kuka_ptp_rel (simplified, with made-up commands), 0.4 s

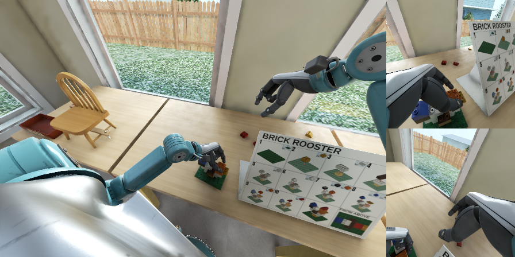R joints 82 5 -44 85 62 -87 34, 540 67 346, -21 31 -93, 82 57 0, 27, tips 15 18 125, 16 75 126, 6 43 74. L joints 5 21 -16 134 24 -71 54, 426 103 117, 5 -63 -77, -99 -14 5, 21, tips 17 -21 125, 15 -69 126, 7 -45 63. Torso joints 251. Base. Head 36 46. Camera 156 47 584, 56 41 -72, 59 -81 0

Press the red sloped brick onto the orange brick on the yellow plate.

R: GRIP(26.4)
L: PTP_REL {A1 0.85, A2 -0.01, A3 0.18, A4 0.99, A5 0.32, A6 -1.69, A7 0.58}
L: GRIP(27.0)
L: SET_thumb({thumb_x -1.0, thumb_y 0.2, thumb_z 0.0})
L: SET_index({index_x 0.0, index_y -3.1, index_z 0.0})
L: SET_middle({middle_x -1.0, middle_y 0.6, middle_z 7.7})
